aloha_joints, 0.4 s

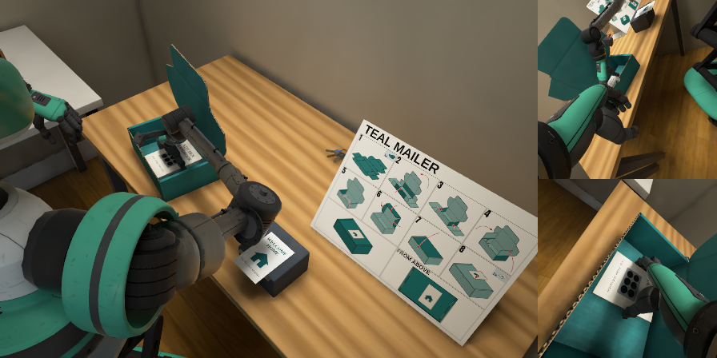R joints 64 24 -65 83 55 -67 7, 559 -15 12, -11 -10 -99, 71 69 -15, 96, tips 0 17 125, 21 132 105, 5 133 106, -12 133 103, -30 124 85. L joints 73 70 -63 102 113 -72 -55, 467 237 137, 0 -2 -100, -14 99 -2, 37, tips 15 -21 124, 21 -73 125, 4 -73 125, -13 -73 122, -28 -75 109. Torso joints 231. Base. Camera -212 -456 848, 67 14 -73, 21 -98 0
[1.278, 1.220, -1.108, 1.788, 1.979, -1.250, -0.966, 0.39, 0.015, -0.021, 0.124, 0.021, -0.073, 0.125, 0.004, -0.073, 0.125, -0.013, -0.073, 0.122, -0.028, -0.075, 0.109, 1.126, 0.421, -1.126, 1.454, 0.963, -1.171, 0.122, 1.00, 0.000, 0.017, 0.125, 0.021, 0.132, 0.105, 0.005, 0.133, 0.106, -0.012, 0.133, 0.103, -0.030, 0.124, 0.085, 0.231, 0.000, 0.000, 0.000]

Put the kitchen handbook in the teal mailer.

[1.278, 1.220, -1.108, 1.788, 1.979, -1.250, -0.965, 0.39, 0.015, -0.020, 0.124, 0.021, -0.073, 0.125, 0.004, -0.073, 0.125, -0.013, -0.073, 0.122, -0.028, -0.075, 0.109, 1.136, 0.424, -1.119, 1.467, 0.969, -1.188, 0.127, 1.00, 0.000, 0.013, 0.125, 0.021, 0.132, 0.105, 0.005, 0.132, 0.106, -0.012, 0.132, 0.103, -0.031, 0.125, 0.083, 0.231, 0.000, 0.000, 0.000]
